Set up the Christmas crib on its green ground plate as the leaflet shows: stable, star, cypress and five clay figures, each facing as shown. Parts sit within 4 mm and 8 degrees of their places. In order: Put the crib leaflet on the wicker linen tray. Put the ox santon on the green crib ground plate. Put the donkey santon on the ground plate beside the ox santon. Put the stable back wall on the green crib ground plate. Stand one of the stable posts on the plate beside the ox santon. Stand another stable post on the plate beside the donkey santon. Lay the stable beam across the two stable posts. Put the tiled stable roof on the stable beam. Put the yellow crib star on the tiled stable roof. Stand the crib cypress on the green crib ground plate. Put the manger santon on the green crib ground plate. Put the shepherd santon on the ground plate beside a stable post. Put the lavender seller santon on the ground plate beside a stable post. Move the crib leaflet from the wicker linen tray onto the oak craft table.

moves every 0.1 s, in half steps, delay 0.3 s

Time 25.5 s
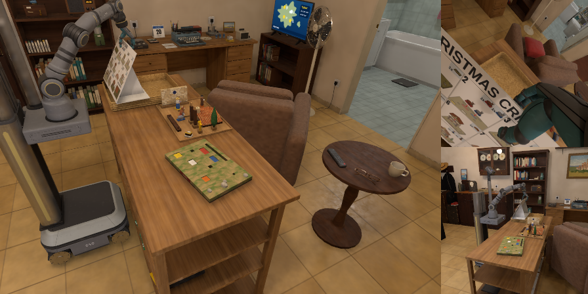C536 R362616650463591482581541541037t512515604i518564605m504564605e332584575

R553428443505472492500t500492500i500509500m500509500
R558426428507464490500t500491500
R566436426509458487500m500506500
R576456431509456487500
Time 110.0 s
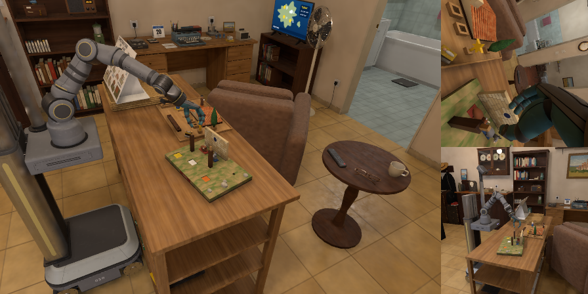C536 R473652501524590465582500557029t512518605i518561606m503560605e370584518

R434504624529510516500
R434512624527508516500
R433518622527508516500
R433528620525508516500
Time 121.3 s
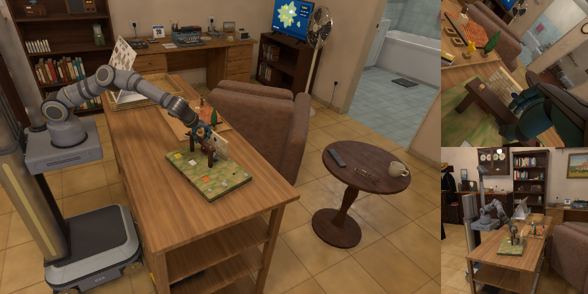C536 R481661482501600502580499560031t512517605i518561606m503561605e393604498

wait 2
R500484500
R500468502502500500500
R499448518506502502500
R497438542510502503500t500499500i500501500m500502500
R497444576514504507500t500498500i500502500
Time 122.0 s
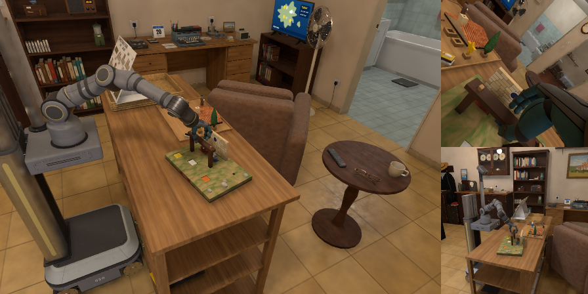C536 R481660482501600502580498561032t513517605i518562606m503561605e393604498

R494458605517506509500
R494474623519506511500
R492488633521506511500
R492494635523508511500
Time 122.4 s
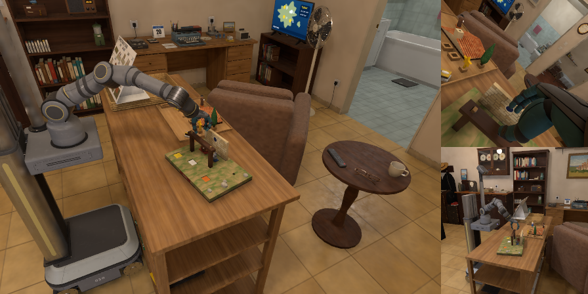C536 R481652489499600507581497559035t513516605i518563606m503563605e391601499

R492498637525508512500
R492502637525508514500
R492504637523508515500
R492508637523508515500
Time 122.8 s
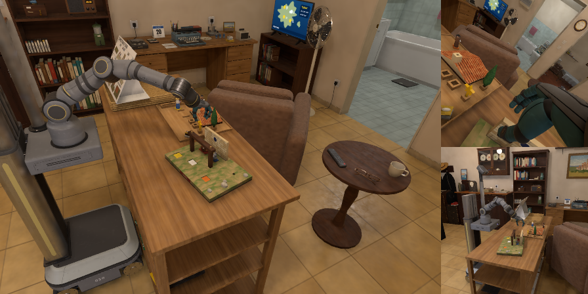C536 R480650510494598518583495555036t513515605i518564606m503563605e389599506

R492512637523508517500
R492516637523508517500
R492522635521508517500
R492528631519508515500
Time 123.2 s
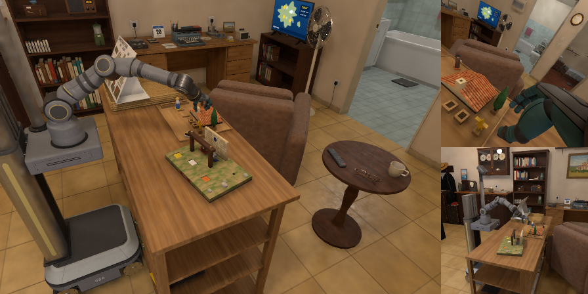C536 R478650532487594531586495551036t513515605i518564606m503563605e387599513

R489536621517506513500
R488540603515506511500
R487544585513504509500
R490542561508504507500
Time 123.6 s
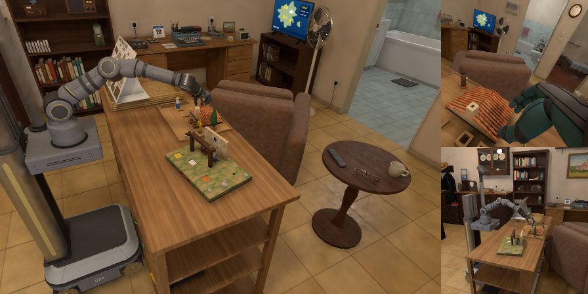C536 R477654554480589542588498547036t513515605i518564606m503563605e387603519

R491536543506502506500
R493524522
hold
hold
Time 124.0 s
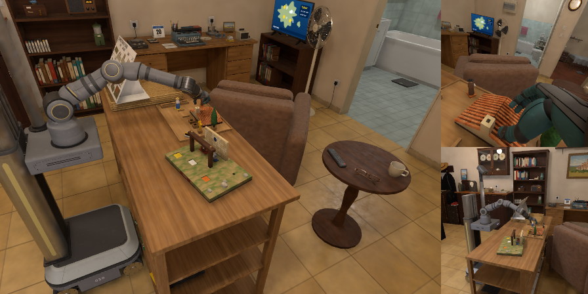C536 R475660567477585548589499545036t513515605i518564606m503563605e387607523

hold
R500500500
hold
R500502500
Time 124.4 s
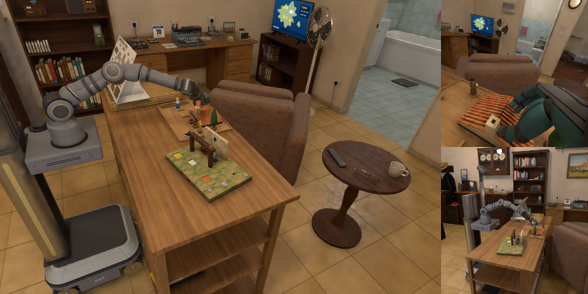C536 R475663569476584549590500545036t513515605i518564606m503563605e387609524

R498510506
R495522512
R491532519500502502500
R489540523
R487540523
R489538521500500500500
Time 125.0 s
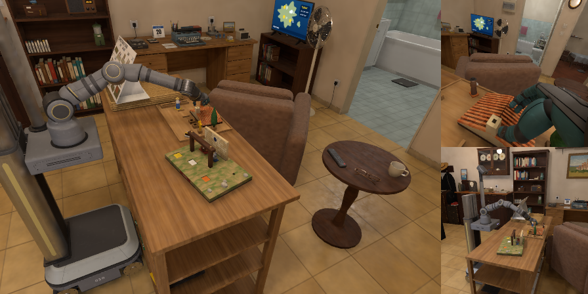C536 R474664570476584549590500544036t513515605i518564606m503563605e387609525

R491532517
R493526514
R495518512
R495512508
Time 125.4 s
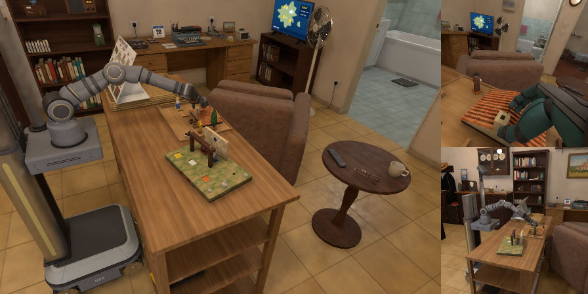C536 R473670574476584549590500544036t513515605i518564606m503563605e387611527

hold
hold
hold
Rt500504500i500495500m500497500
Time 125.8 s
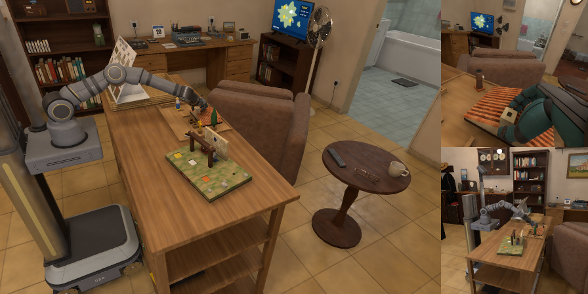C536 R472674576476584549590500544036t513515605i518564606m503563605e387612528

Rt500506500i500492500m500495500
Rt500506500m500495500
Rt500506500i500492499m500495500
Rt500505500i500492499m500495500
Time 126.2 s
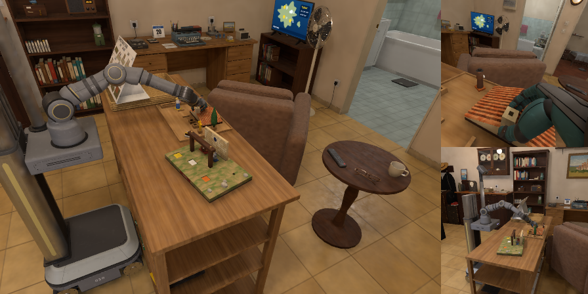C536 R471674576476584549590500544032t513517605i518561606m503562605e387612528

Rt500505500i500498500m500495500
Rt500500499m500495500
Rt500502499i500497499m500499500
Rt500508498i500492498m500498499
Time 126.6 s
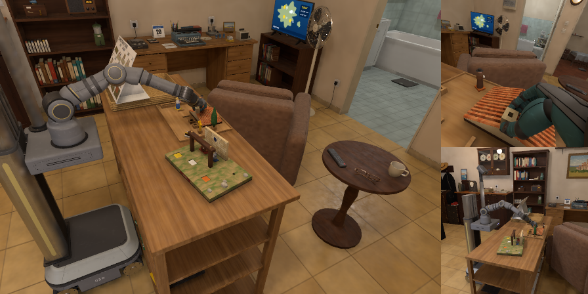C536 R471674576476584549590500544020t513522605i518554606m503556605e387612528

Rt501515496i499489497m500497498
Rt502519495i499487496m500495498
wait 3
R502486500
R500474498
R500464498
